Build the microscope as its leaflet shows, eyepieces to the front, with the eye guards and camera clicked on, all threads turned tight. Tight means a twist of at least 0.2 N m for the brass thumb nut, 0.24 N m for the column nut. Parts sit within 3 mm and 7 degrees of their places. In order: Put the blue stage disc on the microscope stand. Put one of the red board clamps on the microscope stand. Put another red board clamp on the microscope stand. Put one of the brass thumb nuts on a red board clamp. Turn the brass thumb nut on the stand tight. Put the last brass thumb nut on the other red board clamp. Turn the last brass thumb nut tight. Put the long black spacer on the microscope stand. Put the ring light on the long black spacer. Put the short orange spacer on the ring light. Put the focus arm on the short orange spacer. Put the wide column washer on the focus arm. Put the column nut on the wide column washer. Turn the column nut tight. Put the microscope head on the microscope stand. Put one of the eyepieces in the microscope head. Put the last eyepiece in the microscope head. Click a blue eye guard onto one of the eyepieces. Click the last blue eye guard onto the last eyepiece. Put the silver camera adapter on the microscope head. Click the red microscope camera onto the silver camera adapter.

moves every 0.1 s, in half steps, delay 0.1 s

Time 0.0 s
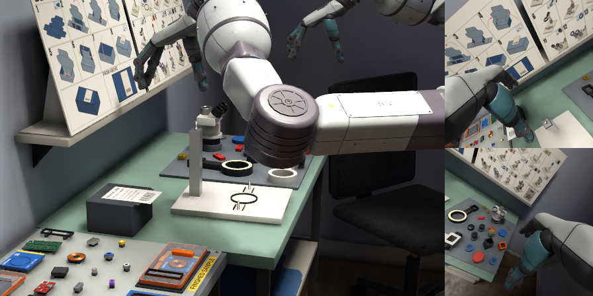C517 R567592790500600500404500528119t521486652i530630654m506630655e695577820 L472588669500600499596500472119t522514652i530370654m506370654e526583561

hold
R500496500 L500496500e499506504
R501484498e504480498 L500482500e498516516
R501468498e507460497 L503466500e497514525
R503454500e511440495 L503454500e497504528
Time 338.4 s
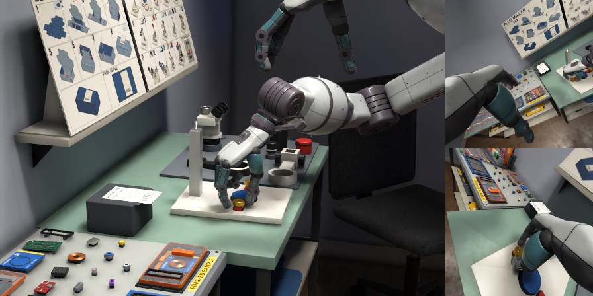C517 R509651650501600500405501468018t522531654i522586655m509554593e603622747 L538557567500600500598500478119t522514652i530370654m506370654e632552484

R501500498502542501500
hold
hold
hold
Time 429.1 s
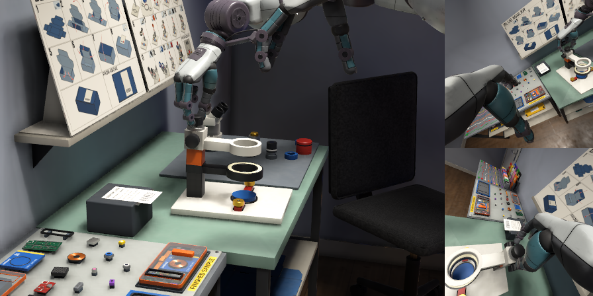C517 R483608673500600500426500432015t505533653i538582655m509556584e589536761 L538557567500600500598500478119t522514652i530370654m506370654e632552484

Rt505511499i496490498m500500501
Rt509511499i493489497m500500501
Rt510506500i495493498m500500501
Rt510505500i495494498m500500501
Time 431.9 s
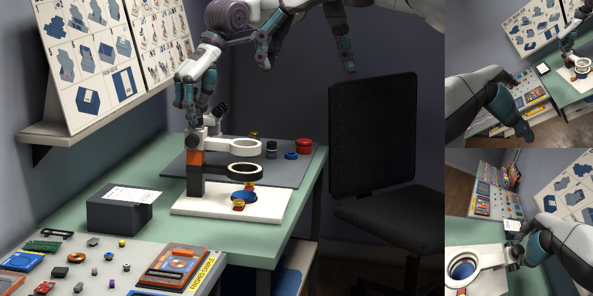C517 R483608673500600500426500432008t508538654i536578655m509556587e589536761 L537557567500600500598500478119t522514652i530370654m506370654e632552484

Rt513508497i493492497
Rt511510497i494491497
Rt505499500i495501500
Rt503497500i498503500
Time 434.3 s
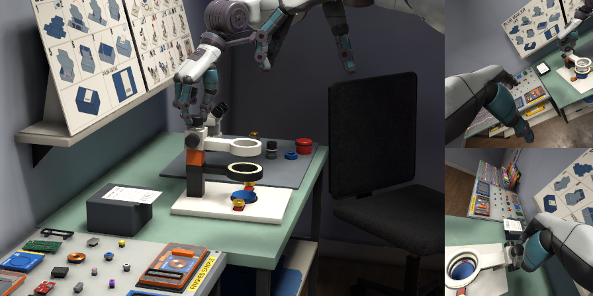C517 R483608673500600500426499432014t520534653i524582654m509556587e589537761 L537557567500600500598499478119t522514652i530370654m506370654e632552484

Ri500505500
Rt493498500i506502500
Rt486503500i514497500
Rt482508500i518492500
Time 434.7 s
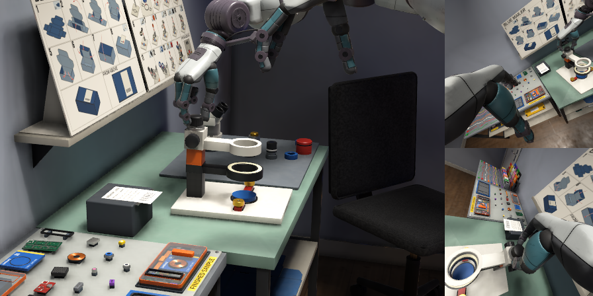C517 R484608673500600500426500432021t519529653i525587654m509556587e589536761 L538557567500600500598500478119t522514652i530370654m506370654e632552484

Rt485510500i514490500
Rt494510500i505491500
Rt503511499i497490498
Rt509512499i493489497
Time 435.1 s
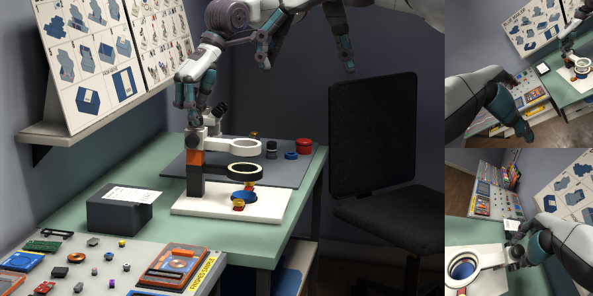C517 R483608673500600500426500432007t500539653i544577655m509556587e589536761 L538557567500600500598500478119t522514652i530370654m506370654e632552484

Rt510507500i495492498
Rt510505500i495493498
Rt510504500i494494498
Rt511504499i493495497
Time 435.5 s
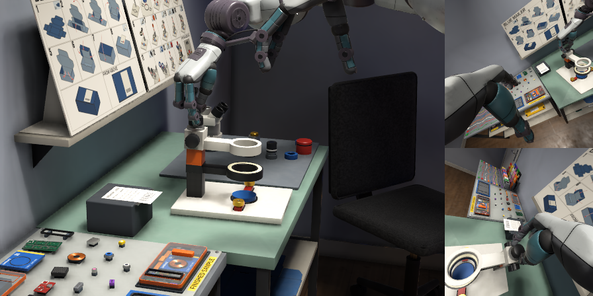C517 R483608673500600500426500432002t504542653i540574655m509556587e589536761 L538557567500600500598500478119t522514652i530370654m506370654e632552484

Rt512505498i492495497
Rt513506498i492494497
Rt513507498i492493498
Rt513508497i493492497
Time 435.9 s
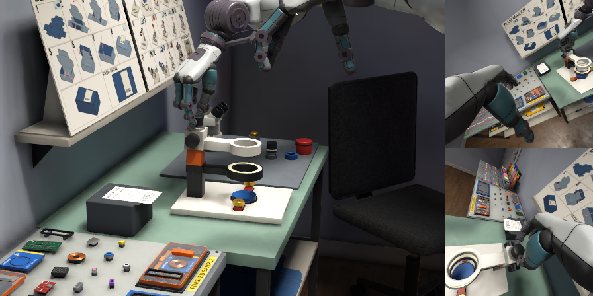C517 R483608673500600500426500432010t511536653i533579655m509556587e589536761 L537557567500600500598500478119t522514652i530370654m506370654e632552484

Rt511510497i495491497
Rt505499500i496501500
Rt502497500i498504500
Rt501495500i500505500
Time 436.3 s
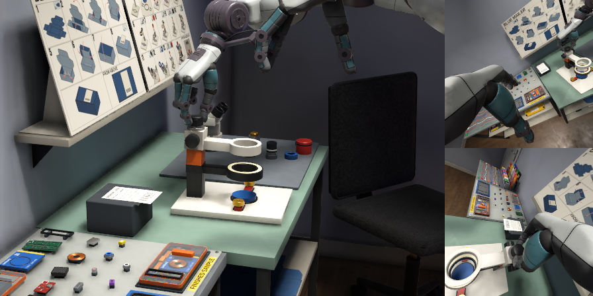C517 R483608673500600500426499432015t520533653i524582655m509556587e589537762 L537557567500600500598499478119t522514652i530370654m506370654e632552484

Rt497497500i504503500
Rt489500500i511499500
Rt482506500i516494500
Rt482510500i516490500
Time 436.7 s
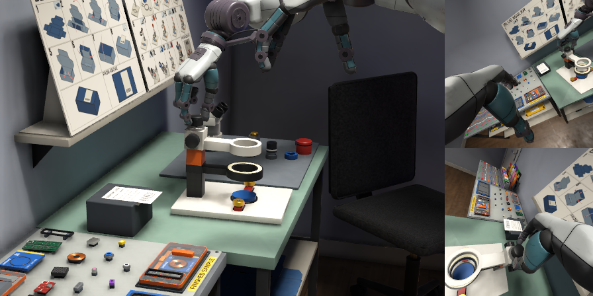C517 R484608673500600500426500432021t517530653i528586655m509556587e589536761 L538557567500600500598500478119t522514652i530370654m506370654e632552484

Rt490511500i509490500
Rt500511499i500490498
Rt508512499i494489497
Rt509510499i493490497
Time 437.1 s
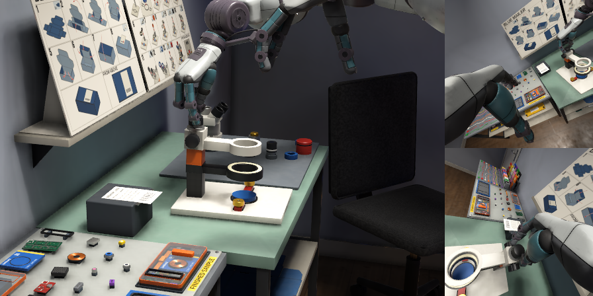C517 R483608673500600500426500432003t500541653i543574654m509556587e589536761 L538557567500600500598500478119t522514652i530370654m506370654e632552484

Rt510505500i495493498
Rt511505500i495494498
Rt511504500i494495498
Rt512505499i493495498
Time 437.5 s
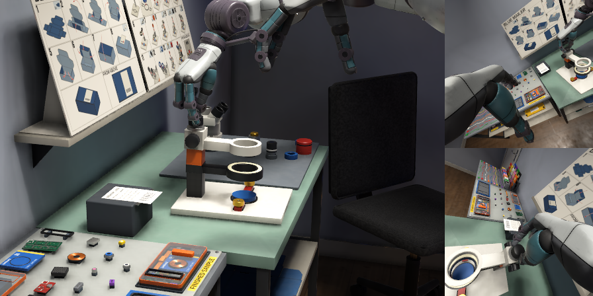C517 R483608673500600500426499432003t504541653i540574654m509556587e589536761 L538557567500600500598500478119t522514652i530370654m506370654e632552484

Rt513506498i491495497
Rt513506498i491494497
Rt513508497i492493497
Rt512509497i494491497
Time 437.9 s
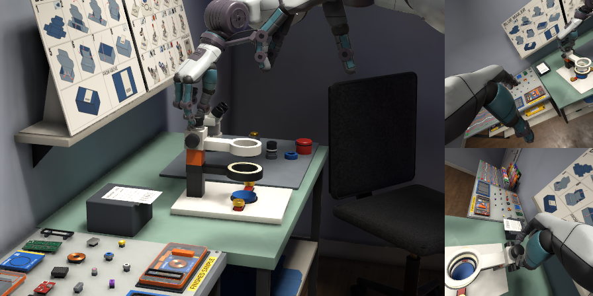C517 R483608673500600500426499432012t513536654i531580655m509556587e589537761 L537557567500600500598500478119t522514652i530370654m506370654e632552484

hold
Rt503498500i498502500
Rt501495500i499505500
Rt498496500i501505500
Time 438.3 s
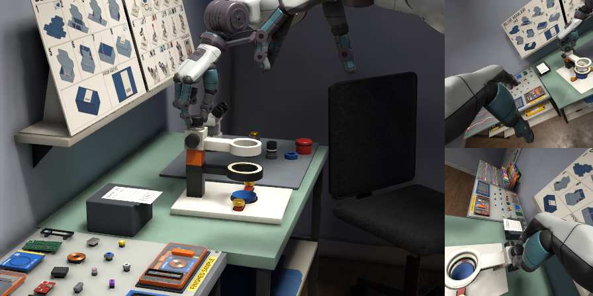C517 R483608673500600500426499432015t521533653i523582654m509556587e589537761 L537557567500600500598499478119t522514652i530370654m506370654e632552484

R500500500t492499500i508502500
Rt485504500i515496500
Rt482509500i517491500
Rt487510500i512490500
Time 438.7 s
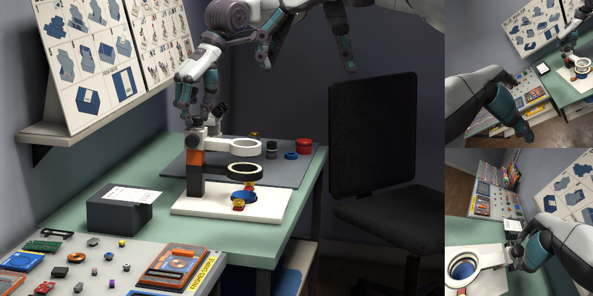C517 R483608673500600500426500432019t512531653i532585655m509556587e589536761 L538557567500600500598500478119t522514652i530370654m506370654e632552484

Rt496510499i503491499
Rt505511499i496490498
Rt509511499i494489498
Rt510506500i495493498
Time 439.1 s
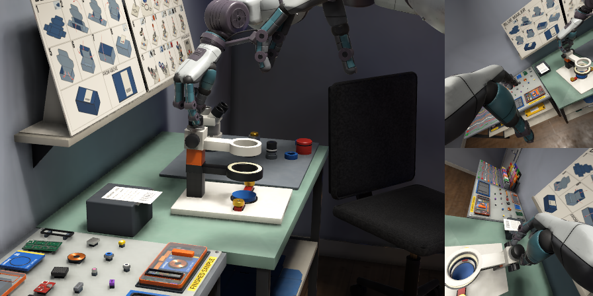C517 R483608673500600500426500432001t502542653i542574654m509556587e589536761 L538557567500600500598500478119t522514652i530370654m506370654e632552484

Rt510505500i495494498
Rt510504500i494494498
Rt511505499i493495497
Rt512505498i492495497
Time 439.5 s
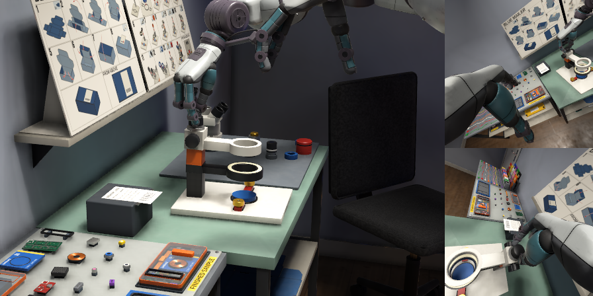C517 R483608673500600500426500432004t505541653i539575655m509556587e589536761 L538557567500600500598500478119t522514652i530370654m506370654e632552484

Rt514506498i492494497
Rt514507498i492493498
Rt513509497i493492497
Ri495491497
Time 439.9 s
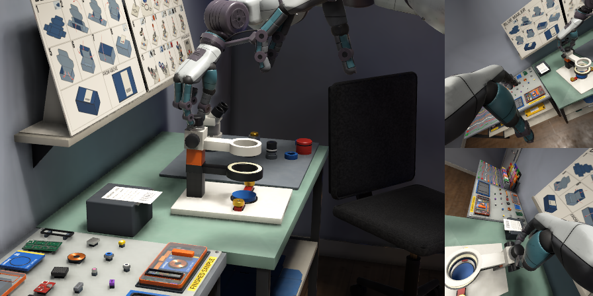C517 R483608673500600500426500432012t513536653i531580655m509556587e589537761 L537557567500600500598500478119t522514652i530370654m506370654e632552484

Rt504499500i496501500
Rt502496500i499504500
Rt500495500i500505500
Rt495497500i505503500
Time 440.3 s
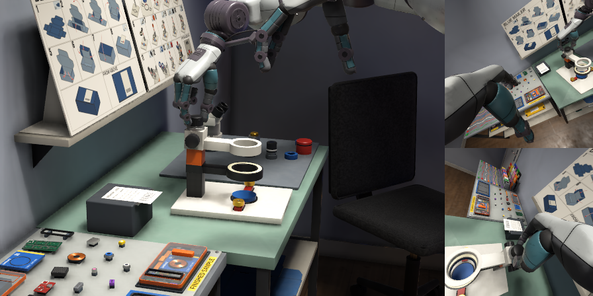C517 R483608673500600500426499432017t521532653i523584655m509556587e589537761 L537557567500600500598500478119t522514652i530370654m506370654e632552484

Rt487502500i512498500
Rt482508500i517493500
Rt484511500i515490500
Rt492510499i507491499
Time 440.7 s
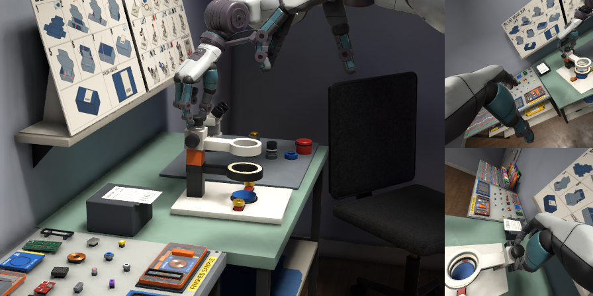C517 R483608673500600500426500432017t508532654i536583655m509556587e589536761 L538557567500600500598500478119t522514652i530370654m506370654e632552484

Rt502511499i499490498
Rt508511500i494489498
Rt510507500
Rt510505500i495494498
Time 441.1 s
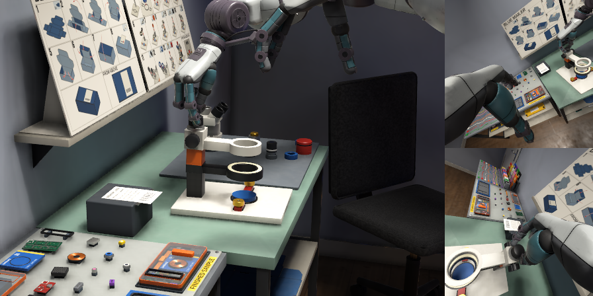C517 R483608673500600500426500432001t502543653i542573654m509556587e589536761 L538557567500600500598500478119t522514652i530370654m506370654e632552484

Rt510505500i494494498
Rt511505499i493495497
Rt512505498i492495497
Rt514505498i492495497
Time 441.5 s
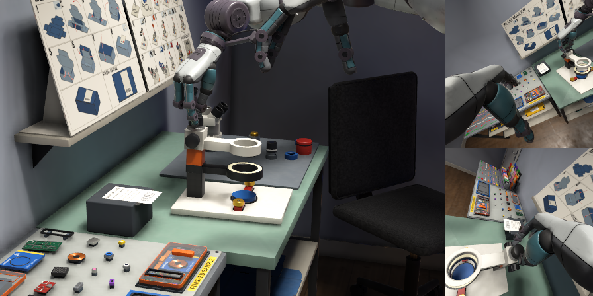C517 R483608673500600500426500432005t505540653i538576655m509556587e589536761 L538557567500600500598500478119t522514652i530370654m506370654e632552484

Rt514507498i492494497
Rt513508498i493492498
Rt511510497i494491497
Rt505499500i495501500
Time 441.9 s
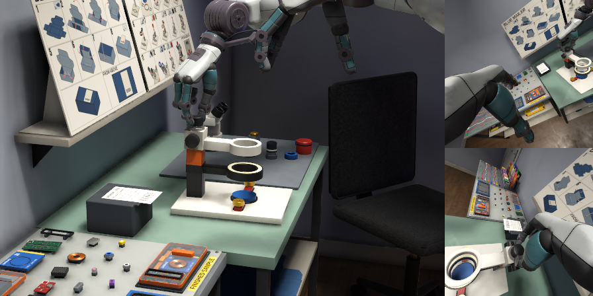C517 R483608673500600500426499432013t516535653i528581655m509556587e589537761 L537557567500600500598500478119t522514652i530370654m506370654e632552484

Rt503497500i498503500
R503498500500500500500t501495500i499505500
R500500500t498497500i503503500
Rt490500500i509500500
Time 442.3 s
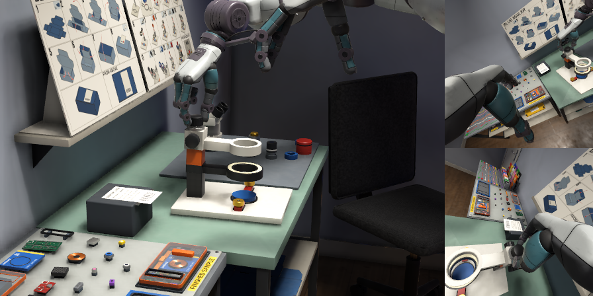C517 R484608673500600500426499432019t521531653i523585655m509556587e589536762 L538557567500600500598500478119t522514652i530370654m506370654e632552484

Rt484505500i516495500
Rt482510500i517491500
Rt489510499i511490499
Rt499511499i502491499
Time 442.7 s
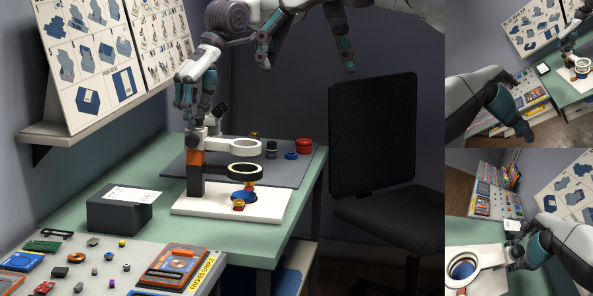C517 R483608673500600500426499432014t504534654i540581655m509556587e589537761 L537557567500600500598500478119t522514652i530370654m506370654e632552484

Rt506511499i495490498
Rt509511500i493490498
Rt510506500i495493498
R500500500t510505500i495494498
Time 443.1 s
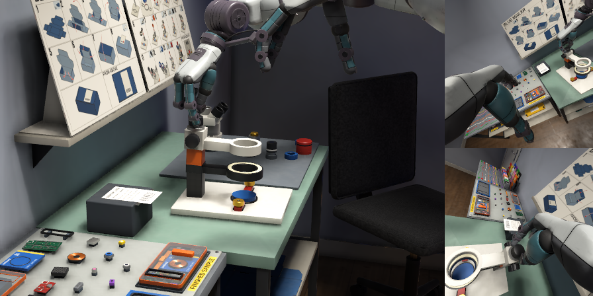C517 R483608673500600500426499432001t502543653i541573654m509556587e589537761 L538557567500600500598500478119t522514652i530370654m506370654e632552484

Rt511505499i494494497
Rt512505498i493495497
Rt513505498i492495497
Rt513506498i491494497
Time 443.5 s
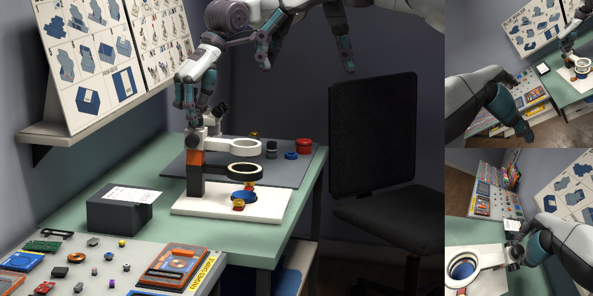C517 R483608673500600499426499432007t507539653i537577655m509556587e589537762 L537557567500600500598500478119t522514652i530370654m506370654e632552484

Rt513508498i492493498
Rt512509498i493492498
hold
Rt504498500i497502500
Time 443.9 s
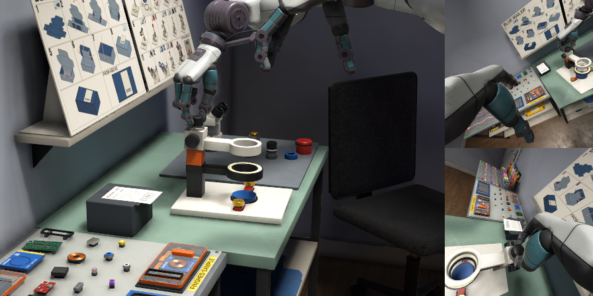C517 R483608673499600499426499432014t518534653i526581655m509556587e589537762 L537557567500600500598500478119t522514652i530370654m506370654e632552484

Rt501495500i499504500
Ri501505500
Rt493498499i506502499
Rt486503500i514497500
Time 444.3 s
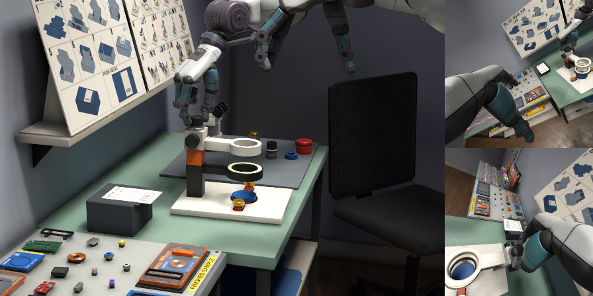C517 R483608673499600499426499432020t521530654i523585655m509556587e589537762 L538557567500600500598500478119t522514652i530370654m506370654e632552484

Rt482508500i517492500
Rt485510500i514491500
Rt494510499i505491499
Rt504511499i498490498
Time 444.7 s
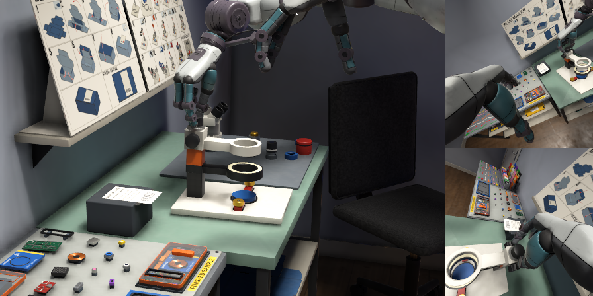C517 R483608673500600500426499432011t502536654i542579655m509556587e589537761 L537557567500600500598500478119t522514652i530370654m506370654e632552484

Rt509511499i493489498
Rt510506500
Ri495494498
Rt510505500i494494498
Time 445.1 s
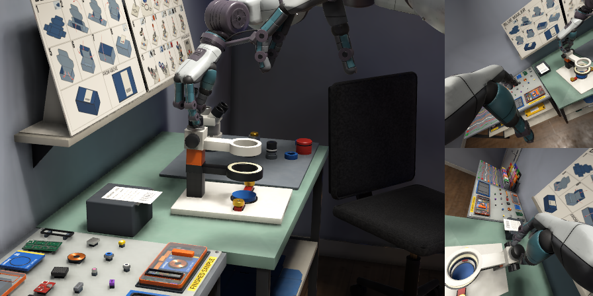C517 R483608673500600500426499432002t503542653i540573655m509556587e589537762 L538557567500600500598500478119t522514652i530370654m506370654e632552484

Rt511505499i493495497
Rt512505498i492495497
Rt514506498i492494497
Rt513507498i492493498
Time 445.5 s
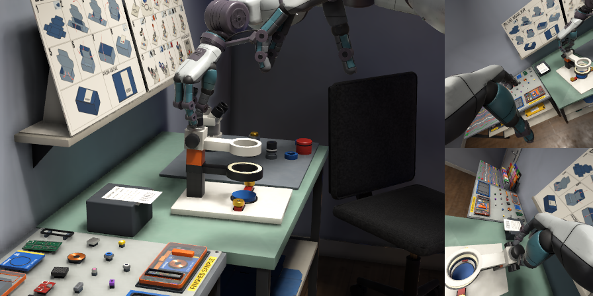C517 R483608673500600499426499432008t508538653i535578655m509556587e589537761 L538557567500600500598500478119t522514652i530370654m506370654e632552484

Rt513509497i493492497
Rt511510497i495491497
Rt505499500i496501500
Rt502497500i498504500
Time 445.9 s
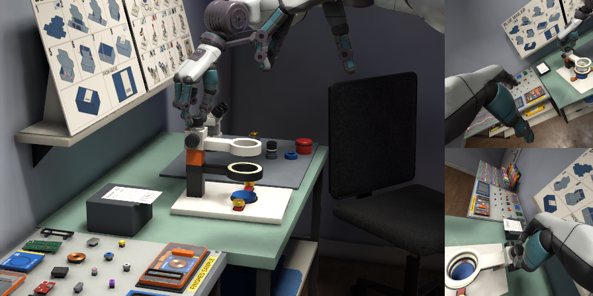C517 R483608673499600499426499432014t519534653i525581655m509556587e589537762 L537557567500600500598500478119t522514652i530370654m506370654e632552484

Rt501496500i500505500
Rt496497500i504503500
Rt489500500i511499500
Rt482506500i516494500
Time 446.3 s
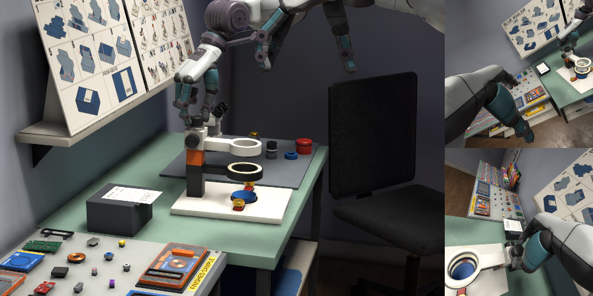C517 R483608673499600500426499432020t520530653i524586655m509556587e589537762 L538557567500600500598500478119t522514652i530370654m506370654e632552484

Rt483510500i516490500
Rt490511499i509491499
Rt500511499i500491498
Rt508511499i495490498
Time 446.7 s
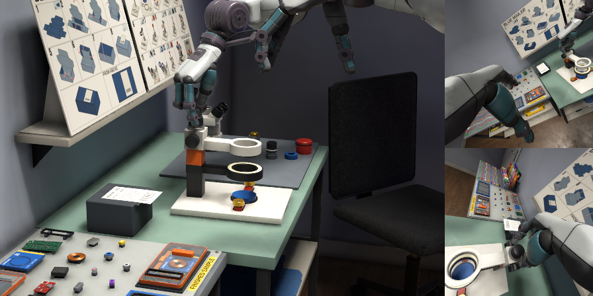C517 R483608673500600500426499432008t500538653i543577655m509556587e589537761 L538557567500600500598500478119t522514652i530370654m506370654e632552484

Rt509510500i494490498
Rt510505500i495493498
Rt510505500i494494498
Rt511504499i493495497
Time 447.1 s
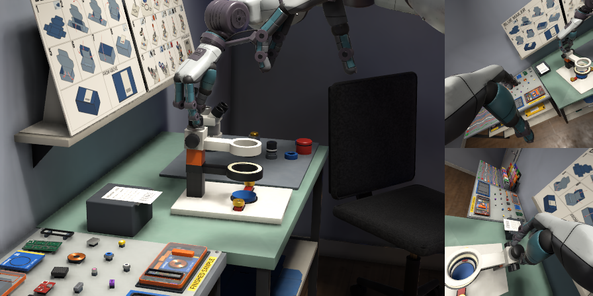C517 R483608673500600499426499432001t503542653i541573654m509556587e589537762 L538557567500600500598500478119t522514652i530370654m506370654e632552484

Rt512505499i493495498
Rt513505498i492495497
Rt514507498i492494497
Rt513508497i492493497
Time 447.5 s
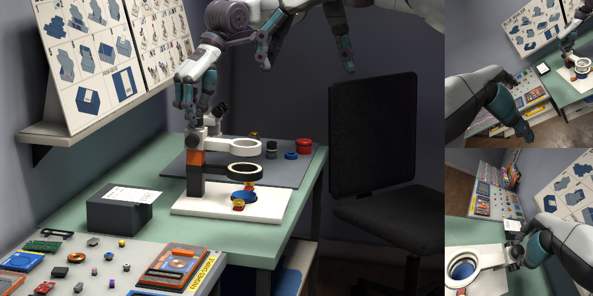C517 R483608673500600499426499432008t508538653i535578655m509556587e589537762 L537557567500600500598500478119t522514652i530370654m506370654e632552484

Rt512509498i494492498
Ri496491498
Rt503498500i497502500
Rt501495500i499505500
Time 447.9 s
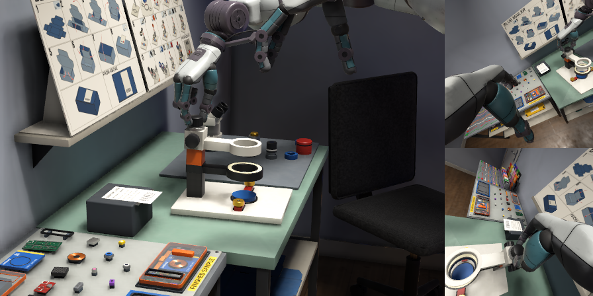C517 R483608673499600499426499432014t520534653i524582655m509556587e589537762 L537557567500600500598500478119t522514652i530370654m506370654e632552484

Rt499495500i502504500
R500500500t492499500i508501500
Rt485504500i515496500
Rt482509500i517492500
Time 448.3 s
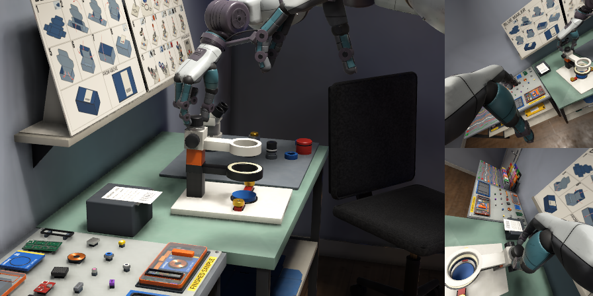C517 R483608673499600500426499432021t520529653i524586655m509556587e589537762 L538557567500600500598500478119t522514652i530370654m506370654e632552484

Rt487511500i512490500
Rt496510499i504491499
Rt505511499i496490498
Rt509511499i493489497
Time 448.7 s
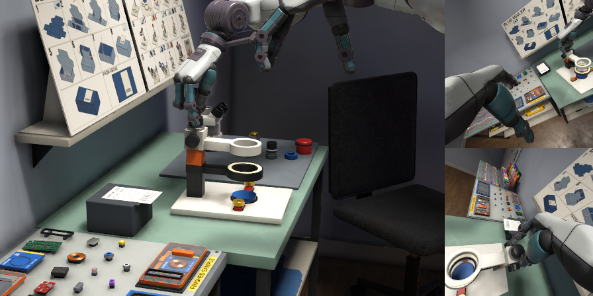C517 R483608673500600500426499432005t500540653i543575655m509556587e589537761 L538557567500600500598500478119t522514652i530370654m506370654e632552484

Rt510506500i495493498
Rt510505500i495494498
R500500500t511505500i494494498
Rt511505499i493495498
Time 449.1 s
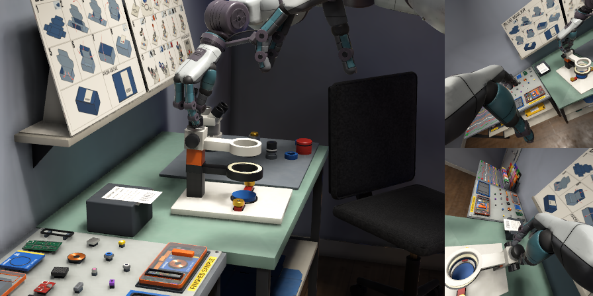C517 R483608673500600499426499432003t504541653i540574654m509556587e589537762 L538557567500600500598500478119t522514652i530370654m506370654e632552484

Rt512505498i492495497
Rt514506498i492494497
Rt514507498i492493497
Rt513509497i493492497
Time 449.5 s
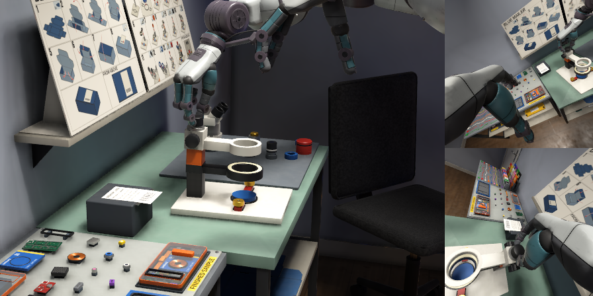C517 R483608673500600499426499432011t511536653i532579655m509556587e589537762 L537557567500600500598500478119t522514652i530370654m506370654e632552484

hold
Rt504499500i496501500
Rt502496500i499504500
Rt501495500i500505500
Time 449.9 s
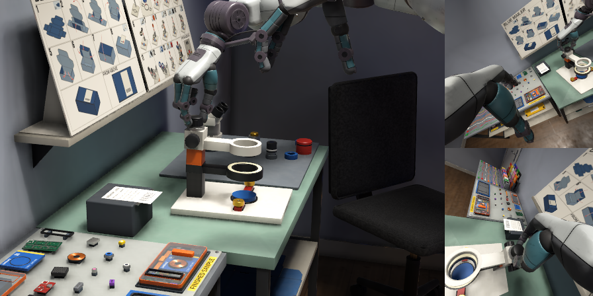C517 R483608673499600499426499432015t520533653i523582654m509556587e589537762 L537557567500600500598500478119t522514652i530370654m506370654e632552484

Rt495497500i505503500
Rt487502500i512498500
Rt482508500i517493500
Rt484511500i515490500
